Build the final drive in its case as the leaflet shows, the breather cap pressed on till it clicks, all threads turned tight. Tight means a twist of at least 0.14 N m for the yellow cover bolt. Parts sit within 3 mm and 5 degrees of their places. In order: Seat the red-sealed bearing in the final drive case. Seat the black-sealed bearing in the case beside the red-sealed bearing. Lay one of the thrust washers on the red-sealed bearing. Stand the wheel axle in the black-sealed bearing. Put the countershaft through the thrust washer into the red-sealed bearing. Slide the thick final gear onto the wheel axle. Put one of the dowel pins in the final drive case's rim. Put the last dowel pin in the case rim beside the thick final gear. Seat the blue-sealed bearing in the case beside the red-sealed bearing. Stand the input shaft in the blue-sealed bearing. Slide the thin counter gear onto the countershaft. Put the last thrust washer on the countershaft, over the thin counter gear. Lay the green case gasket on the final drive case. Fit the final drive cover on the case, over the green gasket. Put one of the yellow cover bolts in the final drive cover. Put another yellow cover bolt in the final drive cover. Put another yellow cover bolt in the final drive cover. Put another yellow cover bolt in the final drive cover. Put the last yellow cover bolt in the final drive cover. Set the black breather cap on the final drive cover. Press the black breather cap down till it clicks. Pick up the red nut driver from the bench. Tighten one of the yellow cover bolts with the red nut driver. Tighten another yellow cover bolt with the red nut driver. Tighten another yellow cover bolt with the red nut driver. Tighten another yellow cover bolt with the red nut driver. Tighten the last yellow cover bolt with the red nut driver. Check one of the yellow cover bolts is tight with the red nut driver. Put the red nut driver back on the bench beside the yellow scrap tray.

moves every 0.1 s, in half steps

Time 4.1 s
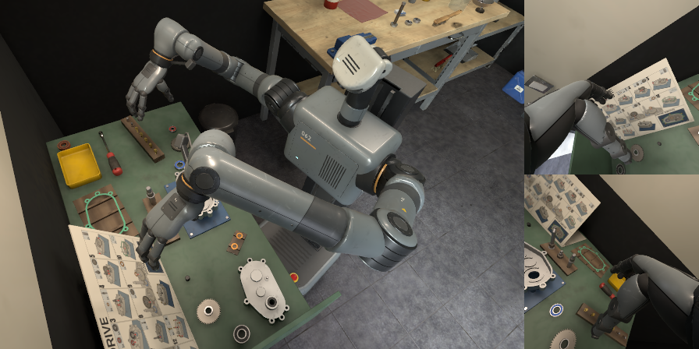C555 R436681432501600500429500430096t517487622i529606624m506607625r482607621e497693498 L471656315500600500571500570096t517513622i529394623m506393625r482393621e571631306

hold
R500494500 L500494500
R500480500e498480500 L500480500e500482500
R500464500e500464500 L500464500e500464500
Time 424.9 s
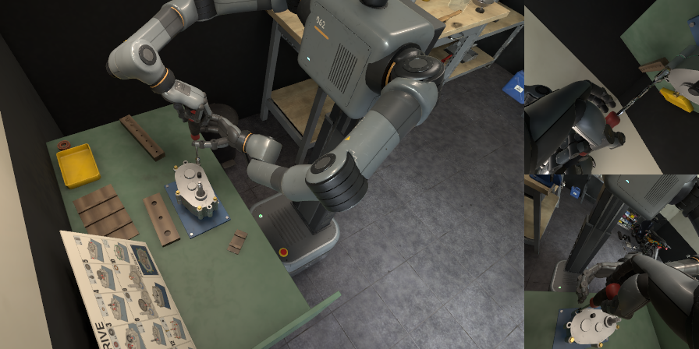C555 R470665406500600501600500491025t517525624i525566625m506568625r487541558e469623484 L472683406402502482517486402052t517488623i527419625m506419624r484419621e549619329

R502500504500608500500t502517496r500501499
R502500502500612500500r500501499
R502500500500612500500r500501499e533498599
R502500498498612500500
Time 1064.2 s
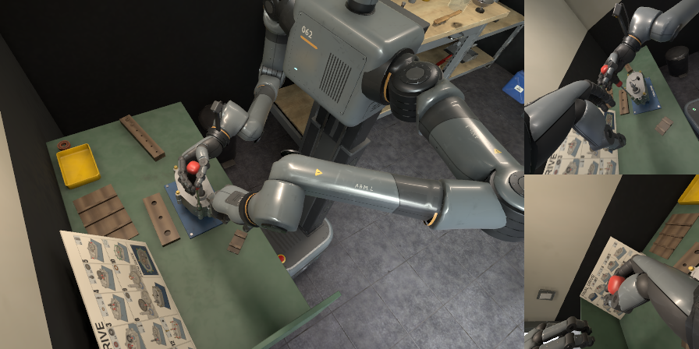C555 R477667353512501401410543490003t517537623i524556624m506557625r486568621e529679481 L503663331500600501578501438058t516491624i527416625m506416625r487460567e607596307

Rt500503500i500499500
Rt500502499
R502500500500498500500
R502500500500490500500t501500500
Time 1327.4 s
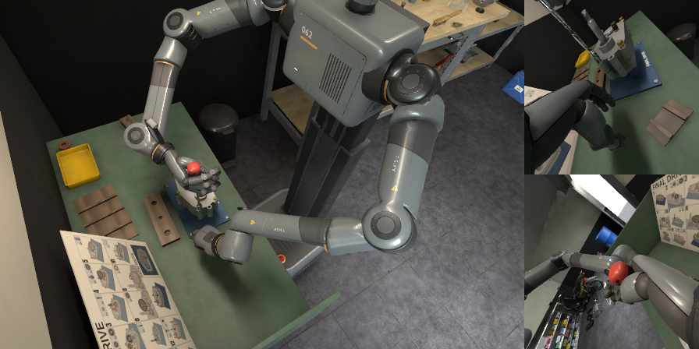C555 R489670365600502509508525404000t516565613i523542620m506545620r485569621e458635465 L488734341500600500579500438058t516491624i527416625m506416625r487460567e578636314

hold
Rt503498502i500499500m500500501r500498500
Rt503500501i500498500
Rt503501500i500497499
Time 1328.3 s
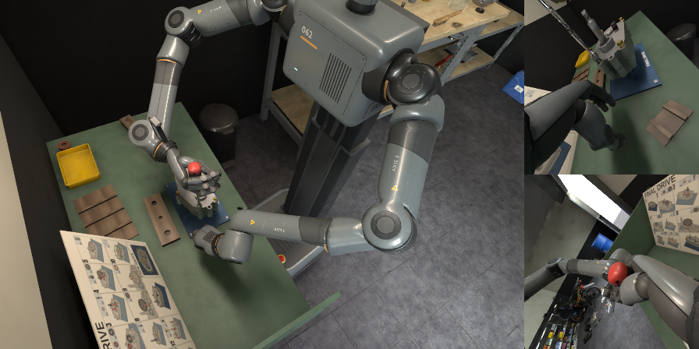C555 R490671363600501500500526403000t516558617i523545622m506546621r485569621e459636469 L488734341500600500579500438058t516491624i527416625m506416625r487460567e578636314

R500500498t502496503
Ri500499500
Ri500499500
Rt502502499i500497499
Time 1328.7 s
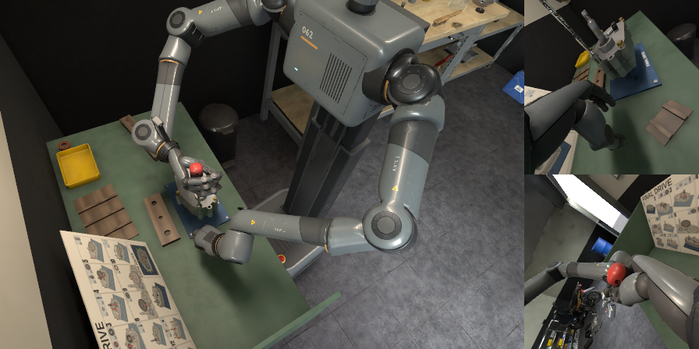C555 R490670363600499498498525403000t516554619i524548623m506546621r485569621e459637470 L488734341500600500579500438058t516491624i527416625m506416625r487460567e578636314

Rt502501500i500498499r500498500
hold
Rt502500501i500499500
Rr500499500
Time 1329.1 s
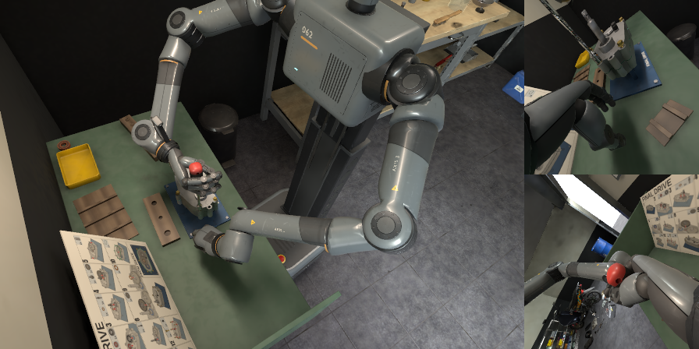C555 R490670363600499498498525403000t516553619i524547622m506547622r486567621e459637470 L488734341500600500579500438058t516491624i527416625m506416625r487460567e578636314

Rr500498500
R498500500502502500500
R496500498502512500500t502502500
R494500498502518500500r500498500
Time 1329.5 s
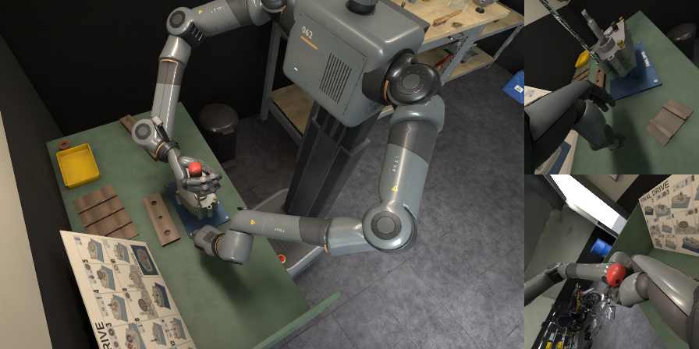C555 R490671362600500494494525403000t516552620i524547622m506548623r486566621e459637471 L488734341500600500579500438058t516491624i527416625m506416625r487460567e578636314

hold
hold
Rr500498500
hold
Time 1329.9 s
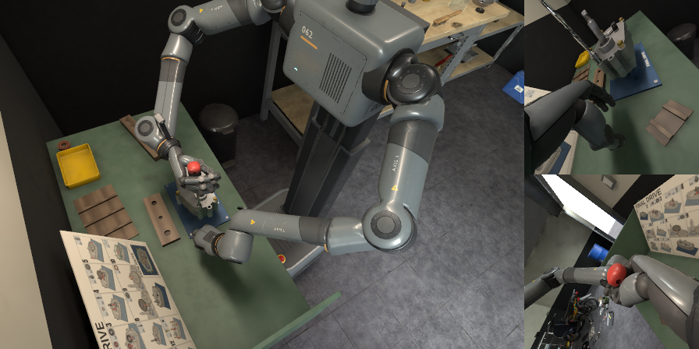C555 R489670362599500489490525404000t516552620i524547622m506548623r486565621e460637473 L488734341500600500579500438058t516491624i527416625m506416625r487460567e578636314

R500500500500504500500
R500500496500512498500r500498499
R500500494502518498500
hold
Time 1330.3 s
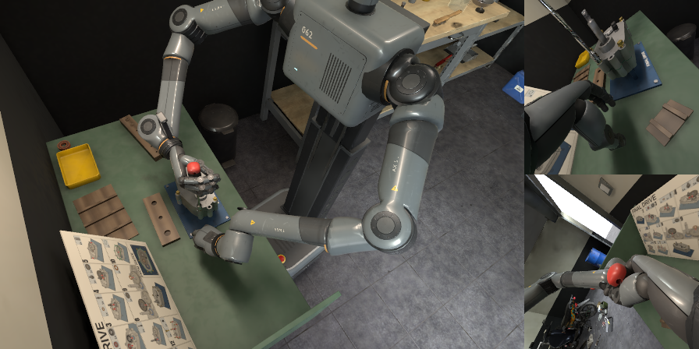C555 R489670361598500482482525405000t516552620i524547622m506548623r486563620e461638476 L488734341500600500579500438058t516491624i527416625m506416625r487460567e578636314

hold
Rr500500501
R502502500500500498500
Rr500499500
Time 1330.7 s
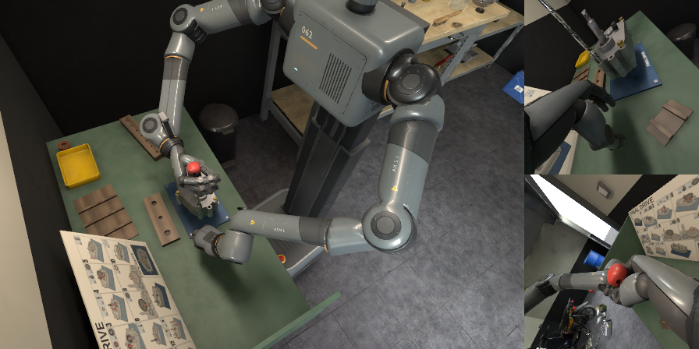C555 R489670361598500481481525405000t516552620i524547622m506548623r486564621e461638476 L488734341500600500579500438058t516491624i527416625m506416625r487460567e578636314

Rr500498499
R500500500500504498500
R500500498500512498500
R500500496502516498500
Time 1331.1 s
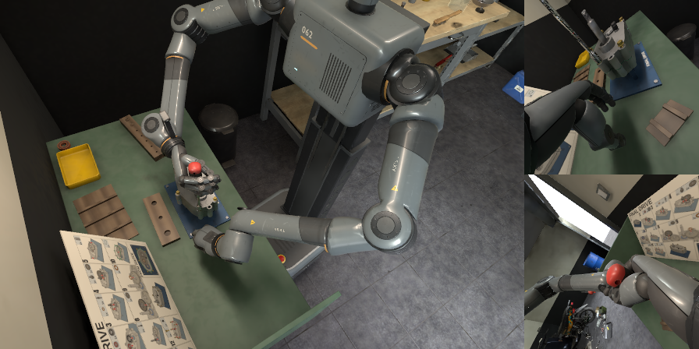C555 R489671361597500477478525406000t516552620i524547622m506548623r486563620e461639478 L488734341500600500579500438058t516491624i527416625m506416625r487460567e578636314

R500500498502512498500
hold
hold
Rt503506498i500497499
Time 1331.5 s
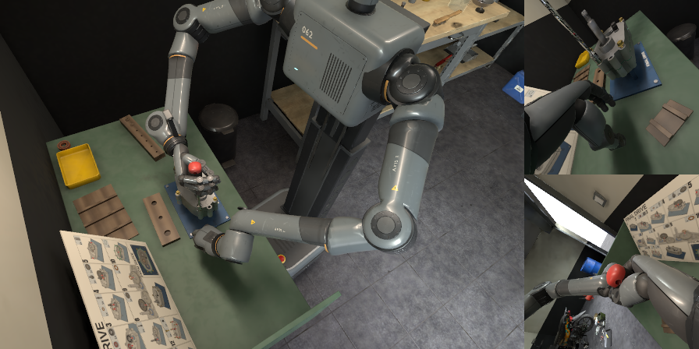C555 R489670360596500472473525407000t515551620i524547622m506548623r486563620e462640480 L488734341500600500579500438058t516491624i527416625m506416625r487460567e578636314

Rt503509496i500496498m500499499
R500500500500504498500t504512495i500494498m500498499r500499500
R498500496500512498500t503508497i500496498
R498500494502516498500t503503500i500499500m500500501r500499500
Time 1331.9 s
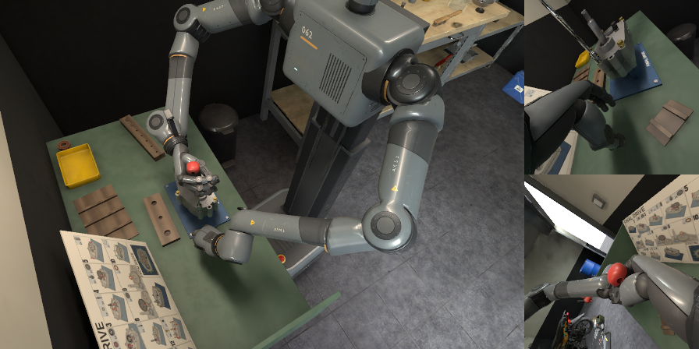C555 R488671359595500468469525408000t516556618i523544621m506546621r486563620e463640481 L488734341500600500579500438058t516491624i527416625m506416625r487460567e578636314

R502500496500510498500t503504499i500498500m500500501e503500510
R504500498500504496500t503507497i500497499m500501501
Rt504510495i500495497m500501500
R502502500t504511495i500494497m500501500r500497499
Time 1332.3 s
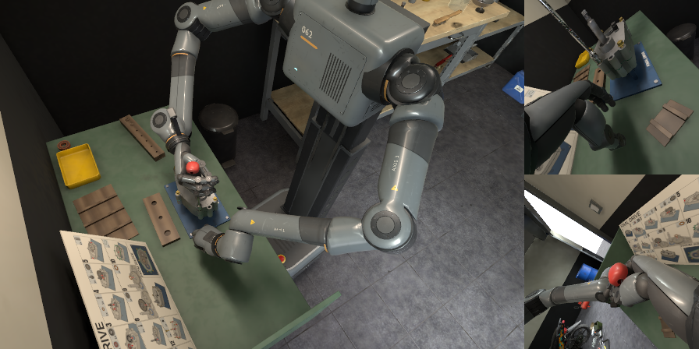C555 R488670359593501464465525410000t516557617i523544621m506545621r486565621e463640482 L488734341500600500579500438058t516491624i527416625m506416625r487460567e578636314

R502502500500502496500m500500501
R500502496498512496500m500500501
R501502492498520496500r500498500
R503502492498522496500t503504499m500499500
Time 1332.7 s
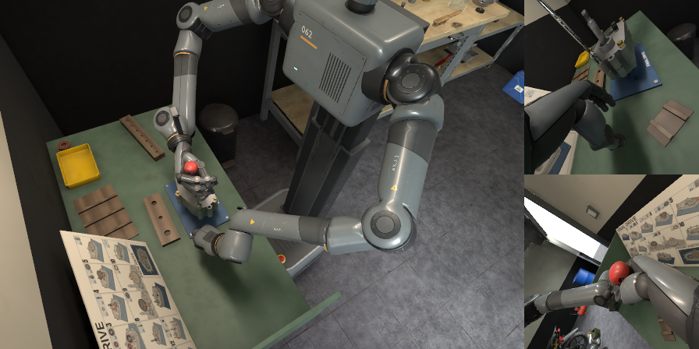C555 R487671358590502456457525413000t516563614i523542620m506546621r486566620e464641485 L488734341500600500579500438058t516491624i527416625m506416625r487460567e578636314

R503500492498520494500r500498500
R505500492
R506500494497504492500t503501500
Rr500496499
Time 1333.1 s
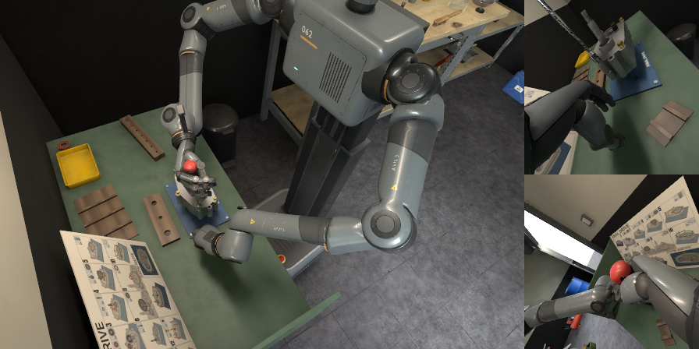C555 R486671357585504448449526418000t516564613i523542620m506546621r485569621e466642488 L488734341500600500579500438058t516491624i527416625m506416625r487460567e578636314

Rr500496499
hold
R509500493493502491500r500497500
R507500488493510491500r500498500
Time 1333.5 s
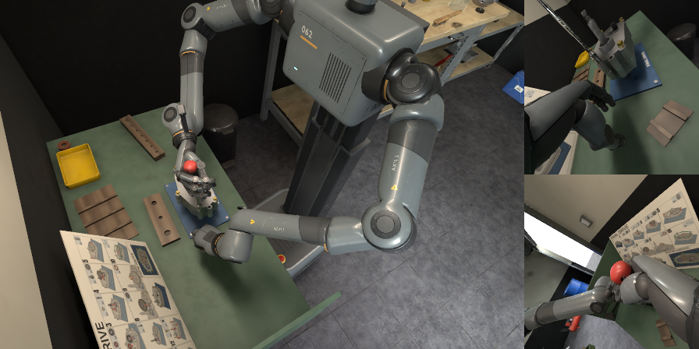C555 R486671357584504446447526420000t516564613i523542620m506546621r485570621e467643488 L488734341500600500579500438058t516491624i527416625m506416625r487460567e578636314

R505500486493518491500
R505500486493520491500
R503500488493518491500
R503500490493512491500
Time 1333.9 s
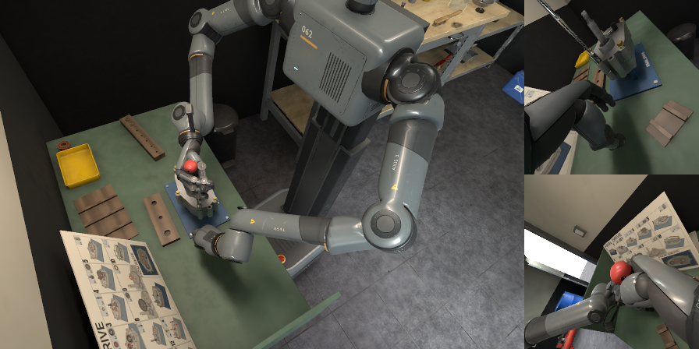C555 R486671355575505434436526428000t516564613i523542620m506546621r485571621e471648491 L488734341500600500579500438058t516491624i527416625m506416625r487460567e578636314

hold
R507500492r500497500
R507500492491498491500
hold
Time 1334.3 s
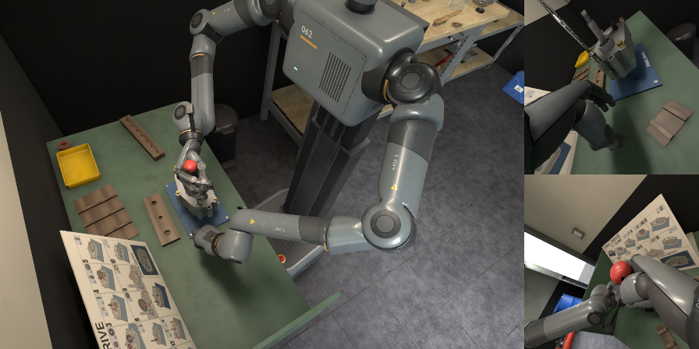C555 R485671355574505433435527429000t516564613i523542620m506546621r485572621e472649492 L488734341500600500579500438058t516491624i527416625m506416625r487460567e578636314

hold
R505500488491508491500
R503500486491518491500
R501500488488522493500
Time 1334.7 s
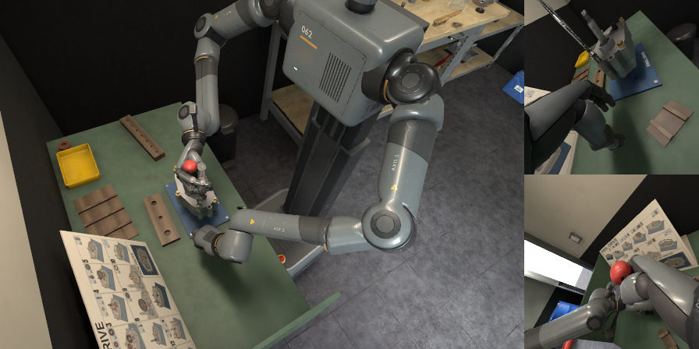C555 R484671354568505427429527435000t516564613i523542620m506546621r485572621e475652493 L488734341500600500579500438058t516491624i527416625m506416625r487460567e578636314

R501500488488520493500
R503500488491512491500
R505500490491504491500
hold
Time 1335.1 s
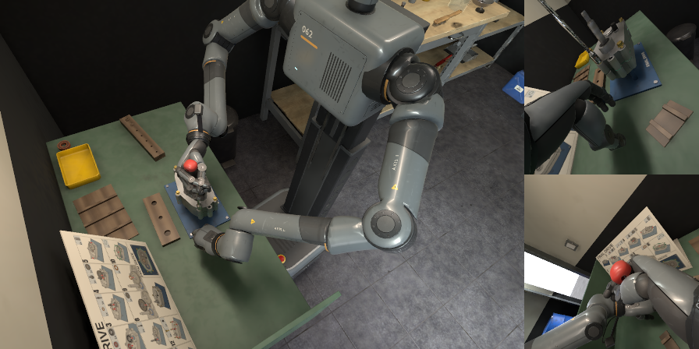C555 R484671354562505422424527441000t516564613i523542620m506546621r485572621e481658494 L488734341500600500579500438058t516491624i527416625m506416625r487460567e578636314

hold
hold
hold
R503498488488508493500
R501498488488518493500
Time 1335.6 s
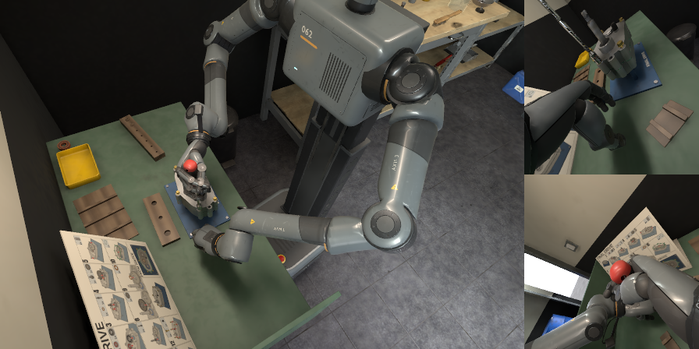C555 R484671353560505420422527443000t516564613i523542620m506546621r485572621e484659493 L488734341500600500579500438058t516491624i527416625m506416625r487460567e578636314

R501498488488522493500
R501498488490522493500
R501498488490514493500
hold
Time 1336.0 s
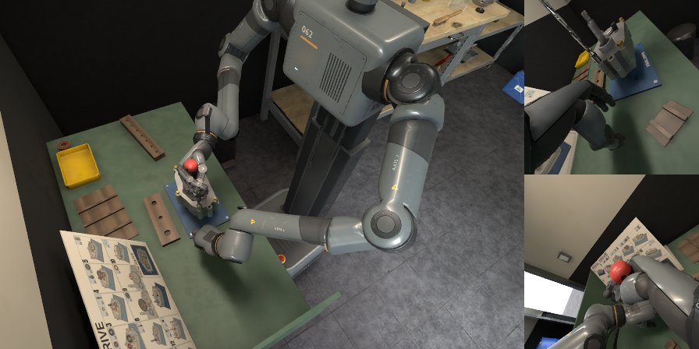C555 R482671352548505412415526455000t516564613i523542620m506546621r485572621e495667493 L488734341500600500579500438058t516491624i527416625m506416625r487460567e578636314

hold
R503498492
hold
R505498490488500495500
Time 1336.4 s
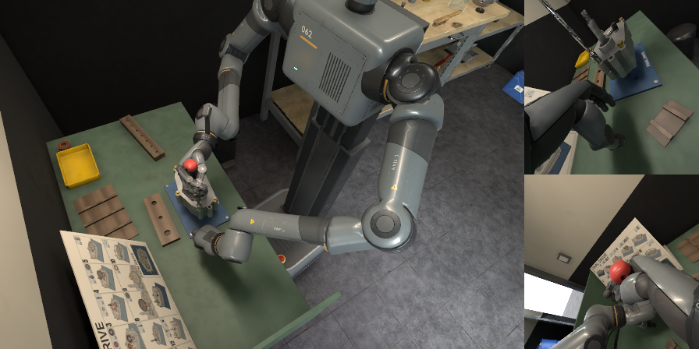C555 R482671352548505412415527455000t516564613i523542620m506546621r485572621e495667493 L488734341500600500579500438058t516491624i527416625m506416625r487460567e578636314

R503498490488508495500
R499498490490518495500
R497498490490522495500
R497496488490522495500e591538469
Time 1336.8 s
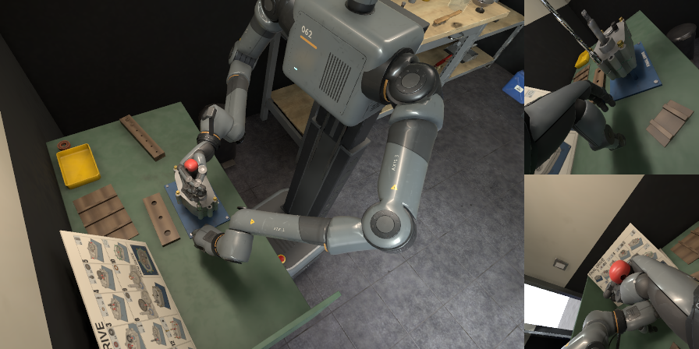C555 R481671352538505408410526464000t516564613i523542620m506546621r485571621e505673490 L488734341500600500579500438058t516491624i527416625m506416625r487460567e578636314

R499496490490514495500e566526475
Re541514485
hold
hold
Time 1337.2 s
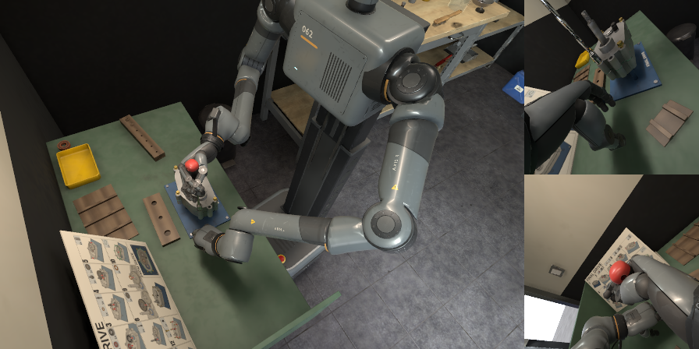C555 R481671351532505405408527470000t516564613i523541620m506545621r485571621e510675489 L488734341500600500579500438058t516491624i527416625m506416625r487460567e578636314

R501498492
hold
hold
hold
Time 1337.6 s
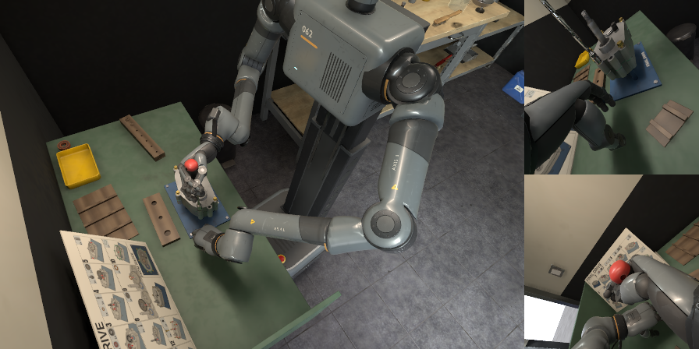C555 R480671351532505405408527470000t516564613i523542620m506546621r485572621e510675489 L488734341500600500579500438058t516491624i527416625m506416625r487460567e578636314

hold
Rr500497499
Rr500497499
Ri500495498m500502502r500498500
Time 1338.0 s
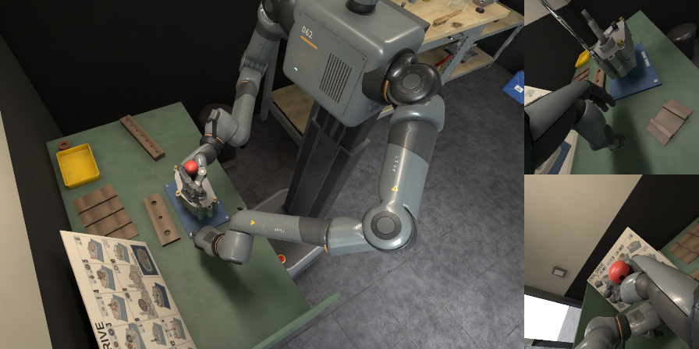C555 R481671350533501405409526469000t516565613i523543620m506541619r485568620e512675488 L488734340500600500579500438058t516491624i527416625m506416625r487460567e578636314

Ri500495497m500506503
Rm500506504
R500500498498506498500m500507504r500498500
R500498494494514498500i500498499m500501501r500497499
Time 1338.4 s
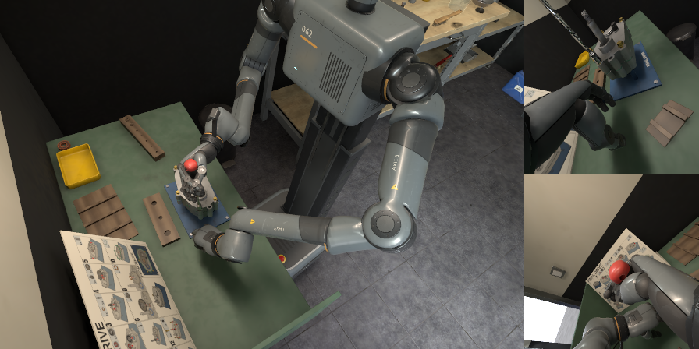C555 R480671351531503405408526471000t516565613i523541619m506546621r485570621e513675488 L488734341500600500579500438058t516491624i527416625m506416625r487460567e578636314

R499498490492520497500e587522462
R497496488492524497500e596520455
R495498492492520499500e583512460
R498498496492508497500r500498500e550504476
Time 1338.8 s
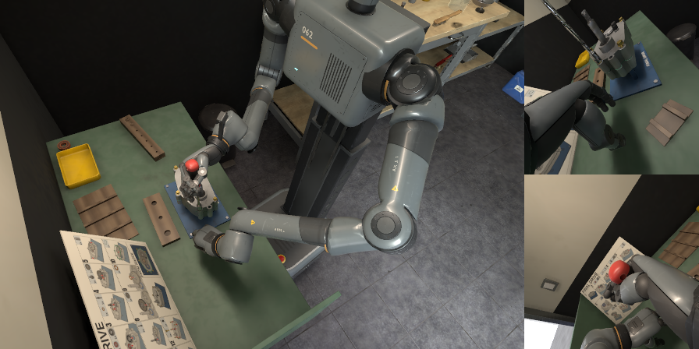C555 R479671350516504401404526486000t516564613i523541619m506545621r485570620e527679482 L488734341500600500579500438058t516491624i527416625m506416625r487460567e578636314

Rr500498500
Rt503502499r500499500
hold
R500500500498506500500
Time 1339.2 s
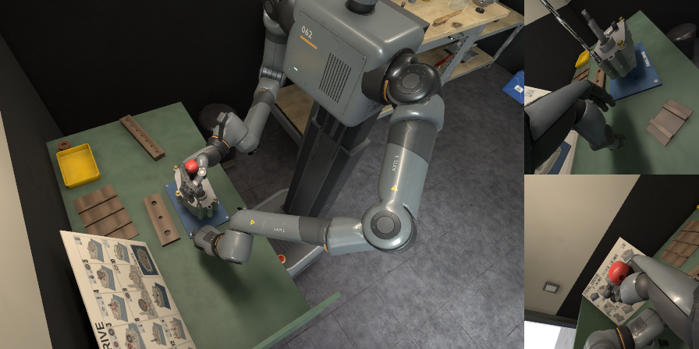C555 R478671350516501401405526485000t516563614i523541619m506544620r486568620e530679480 L488734341500600500579500438058t516491624i527416625m506416625r487460567e578636314

R496500500498516498500
R494500500498522498500
R494500498498522498500t503502501r500498500e584490450
R494500498498518500500t503502500e563488461
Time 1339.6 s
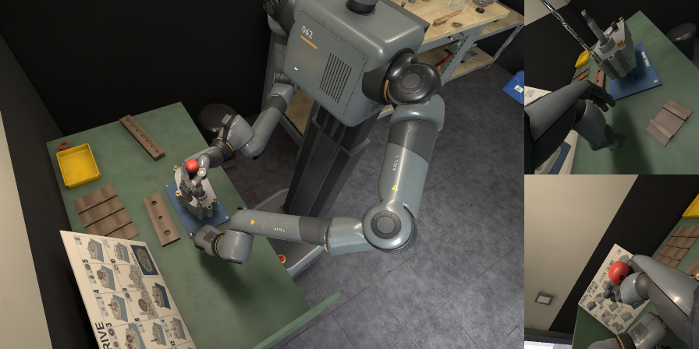C555 R477671350502501400404527498000t516564614i523541619m506544620r486567620e544678473 L488734341500600500579500438058t516491624i527416625m506416625r487460567e578636314

hold
hold
Ri500497499
hold
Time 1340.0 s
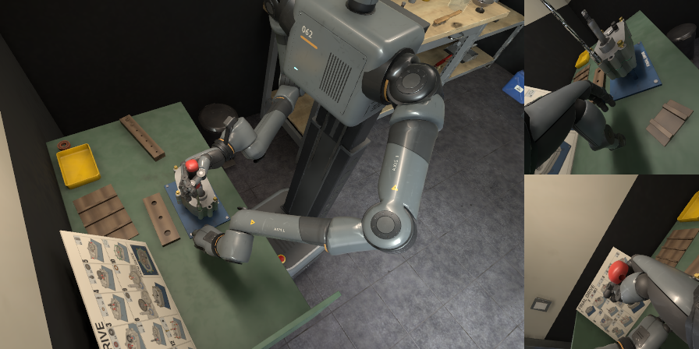C555 R476671350499501400403526502000t516563614i523542620m506544620r486566620e548677471 L488734341500600500579500438058t516491624i527416625m506416625r487460567e578636314

hold
Rr500498500e496502502
R500498498t503500501i500499499m500501501r500499500e475506512
R498496496494500500500t503502500i500497499e458508519
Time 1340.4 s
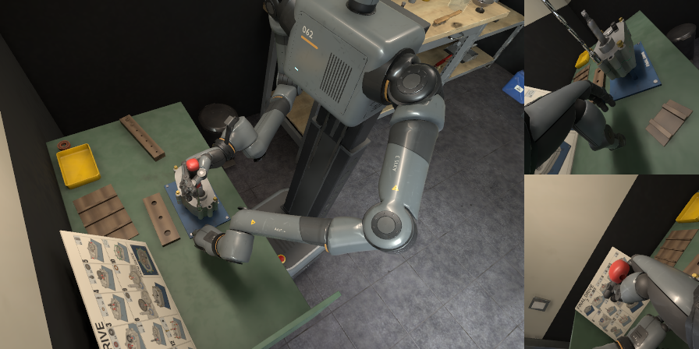C555 R477671350498502400404526502000t516564614i523542620m506545621r486566620e544678473 L488734341500600500579500438058t516491624i527416625m506416625r487460567e578636314

Rt503500501i500499500r500499500e444508524
Rt503498501i500499500m500501501e436506527
R500498500498502500500t503500500i500497498e440502522
R498496494494510500500t503503499i500495497m500499500r500497500e486500495
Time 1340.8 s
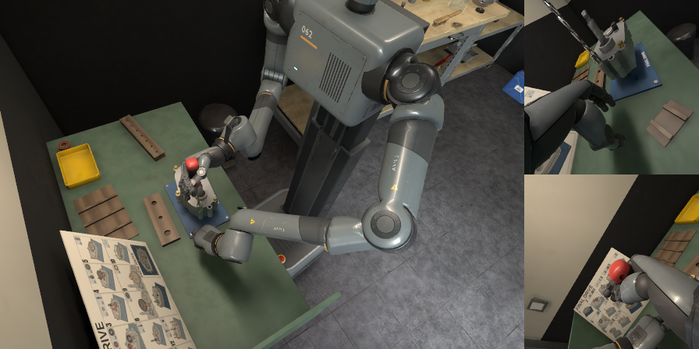C555 R476672351497503400404526503000t516563614i523543621m506546621r485570621e530679479 L488734341500600500579500438058t516491624i527416625m506416625r487460567e578636314

R495496492492518499500t503503499i500496498
R492496493494524500500t503501500i500499500m500500501r500499500
R496496498496522500500t503503499i500498500m500499500r500498500
Rt503504499i500497499r500498500
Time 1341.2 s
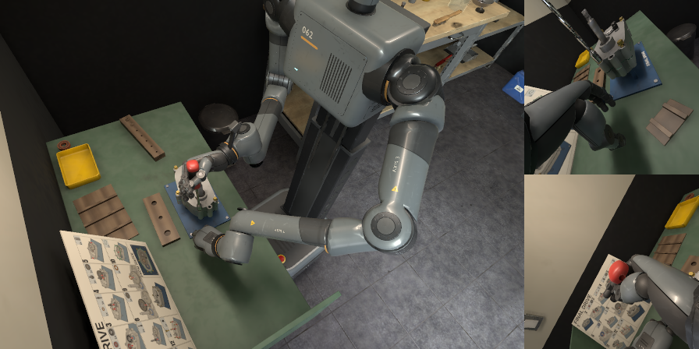C555 R474671350482501402405526517000t516563615i523543621m506545622r486567621e536679473 L488734340500600501579500438058t516491624i527416625m506416625r487460567e578636314

R498498504498504500500r500497500
Rt504504498i500495497
hold
Rr500498500
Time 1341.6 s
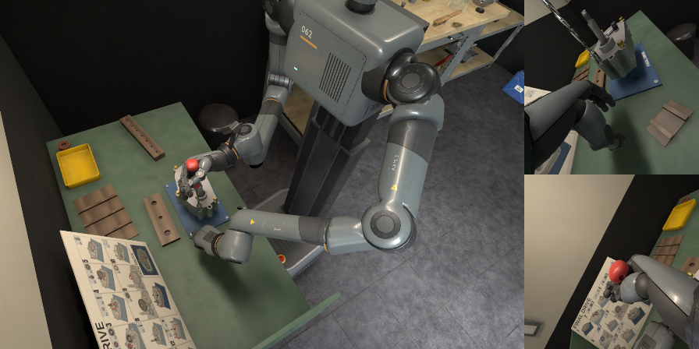C555 R474671350481500402405526519000t516563615i523543621m506544621r486565621e537679473 L488734341500600500579500438058t516491624i527416625m506416625r487460567e578636314

hold
R502498498m500501500
R502498498
hold
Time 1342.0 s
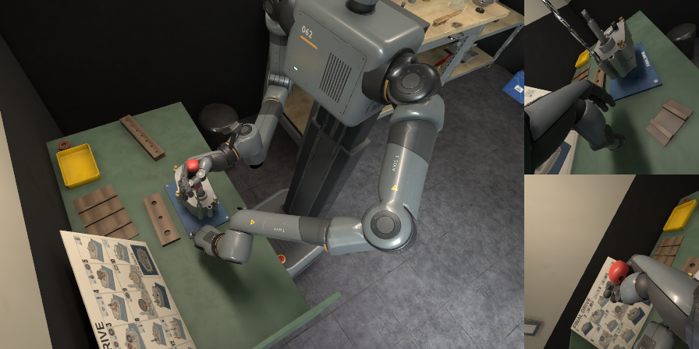C555 R474671350481500402405526519000t516562614i523542620m506543620r486565621e537679473 L488734341500600500579500438058t516491624i527416625m506416625r487460567e578636314

hold
R504498498498502498500e513500491
R500498498498512498500i500497499m500503502r500497499e563490465
R498498498498514498500e569488461
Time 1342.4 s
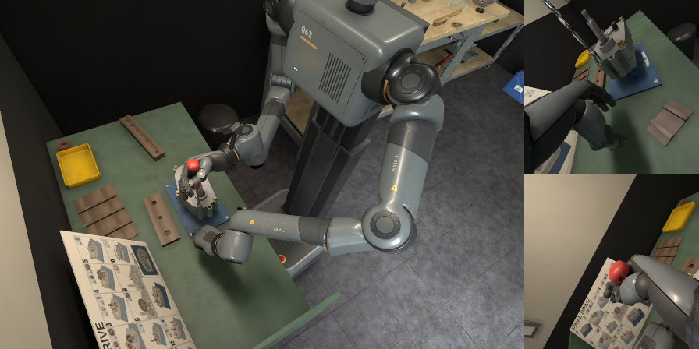C555 R474671350478500403406525522000t516562614i523542620m506543620r486565621e542679470 L488734341500600500579500438058t516491624i527416625m506416625r487460567e578636314

R502500498
hold
Rm500504503r500499500
hold
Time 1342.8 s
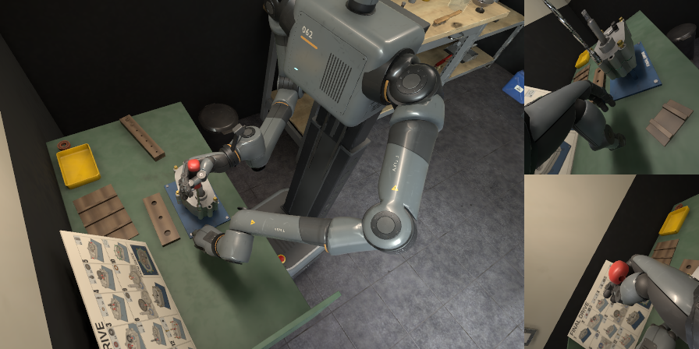C555 R474671350475501403406525524000t516562614i523542620m506543620r486565620e546678468 L488734341500600500579500438058t516491624i527416625m506416625r487460567e578636314

Rt504504499i500497499m500503502
R502496496496500496500t501501500i500499500m500501501r500499500
R500496494496498496500t500499500i500501500m500501500r500500499e486504501
R502496496498492500500t500499500i500502500m500502500r500501500e467508518
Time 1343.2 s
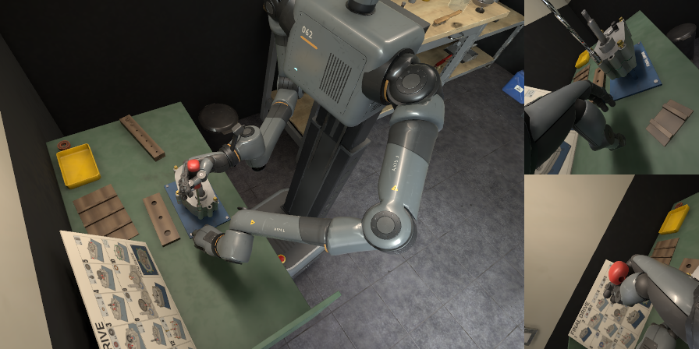C555 R474671350476501403406526523000t515561614i523542620m506542620r486566620e545678468 L488734341500600500579500438058t516491624i527416625m506416625r487460567e578636314

R506498498498482502500t500498501i500503501m500504501r500502500e464506527
R510500501498468502500t500497501i500505501m500505501r500502500
R514498503498456502500t499489504i501512502m500511502r499506500
R518498505498442502500t498471509i502525504m500520504r499512500
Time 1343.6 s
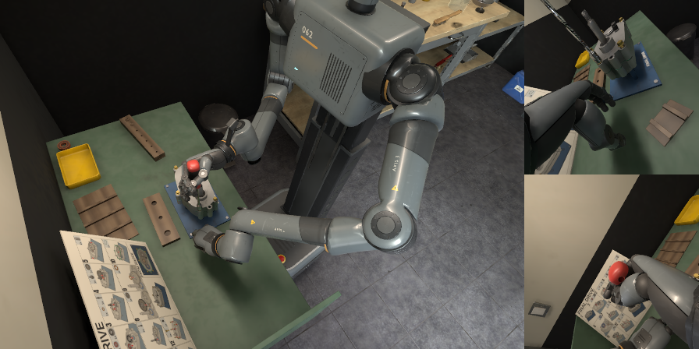C555 R477671350498500400403525502000t516562613i523540617m506543617r485569620e535679477 L488734341500600500579500438058t516491624i527416625m506416625r487460567e578636314

R521498510498430502500t500458512i503535506m500529506r499514501e347476585
R521498512498420500500t499447513i504540507m500533508r499515500e311444580
R523500512498416500500t496460511i502527506m500522507r500505500
R519502515498414502500t496467509i501516504m500517505r500498500
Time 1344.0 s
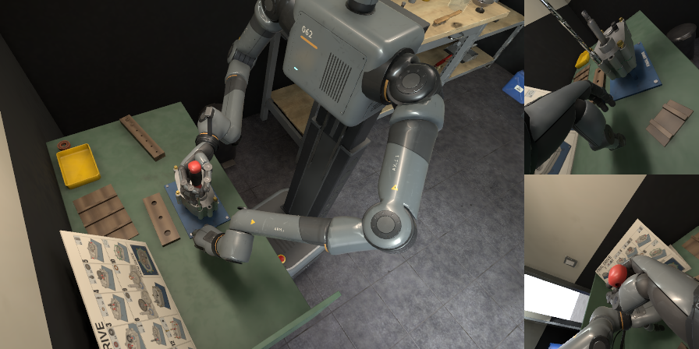C555 R484670352553497415418523448025t514529624i526571622m506569622r484585621e496668492 L488734341500600500579500438058t516491624i527416625m506416625r487460567e578636314

R513502519500416502500t500494500i500500501m500503502r501494500
R504502520502422502500t502503499i500497501m500500501r501494500e365380454
R502500522502428502500m500499502r500495500
R504502520502440502500t502501500i500498501r500495500
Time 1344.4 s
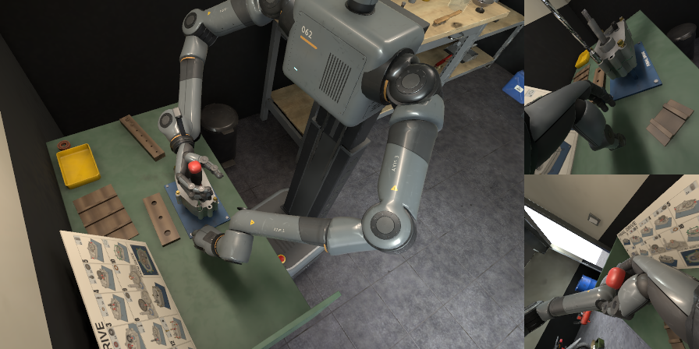C555 R488670358591497459460522411031t515523624i526571624m506571624r485578621e466644484 L488734341500600500579500438058t516491624i527416625m506416625r487460567e578636314

R503502516502454502500r500495500
R503502508502472502500r500495500
Rt501501500m500499500r500495500
Rr500496500
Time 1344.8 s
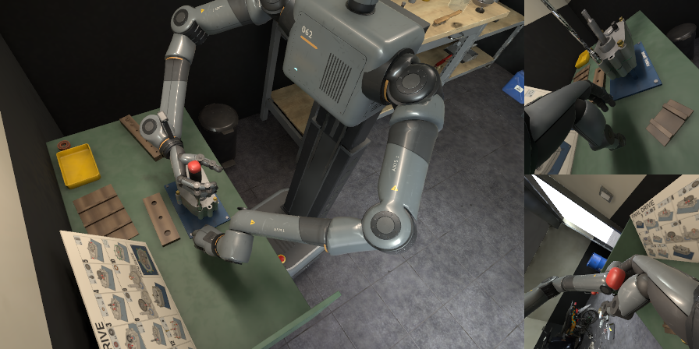C555 R488670361598498480481522404030t516523624i526570624m506570625r485572621e461639476 L488734341500600500579500438058t516491624i527416625m506416625r487460567e578636314

hold
R500500500t501503500i500499501m500497500r500498500
R500500500504500500500t500506500i500496501m500494500r500495500
R502500500506498498500i500496500
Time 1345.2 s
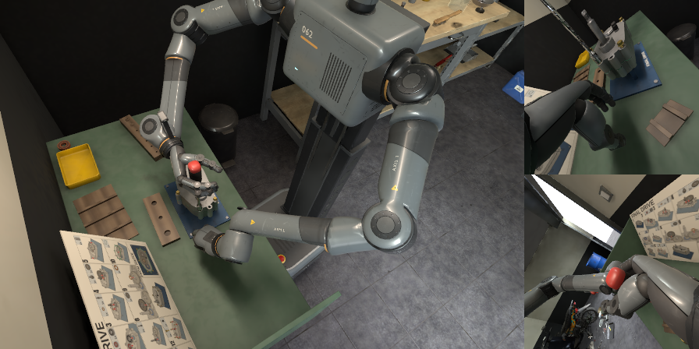C555 R488670361598498480481523405025t517526624i525569625m506567625r486568621e461639476 L488734341500600500579500438058t516491624i527416625m506416625r487460567e578636314

Rt500506500i499493500m500494500r500495500
R502500500502500500500t500505500i499493500m500494500r500495500
R504500500t500505500m500494500r500495500
Rt500505500i499493500m500494500r500495500
